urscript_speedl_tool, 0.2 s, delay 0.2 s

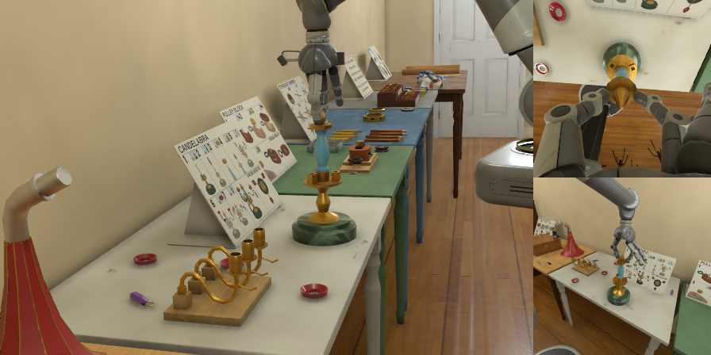R 122 250 1687, 0 100 0, 26 0 97, 38, tips 0 -32 175, 30 124 157, 0 29 178, -30 124 157. Base. Camera 1374, -1 24 97, 100 5 0

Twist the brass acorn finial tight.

speedl(in_tool([0.003, 0.001, 0.001, 0.00, 0.00, -1.94]), a=5)
rq_move(190)
set_thumb([0.000, 0.000, 0.000])
set_index([0.000, 0.000, 0.000])
set_middle([0.000, 0.000, 0.000])
set_ring([0.000, 0.000, 0.000])
set_base([0.000, 0.000, 0.00])
